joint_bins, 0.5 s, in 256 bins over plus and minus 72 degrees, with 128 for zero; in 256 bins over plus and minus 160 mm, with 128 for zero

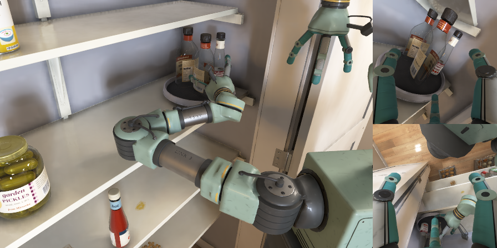R joints 149 4 -93 72 -85 138 113, 312 32 262, 0 0 -100, 0 100 0, 142, tips 0 -82 147, 71 41 147, -71 41 147. L joints 96 57 -84 135 39 -93 -98, 585 240 132, 100 -2 0, -1 -50 87, 142, tips 0 82 147, 71 -40 147, -72 -41 147. Torso joints 470. Camera -354 451 509, 85 -10 -51, -11 -99 2

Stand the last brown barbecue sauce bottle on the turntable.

128 128 128 128 128 128 128 255 128 128 128 128 128 128 128 128 128 129 146 129 128 120 171 108 255 128 128 128 128 128 128 128 128 128 128
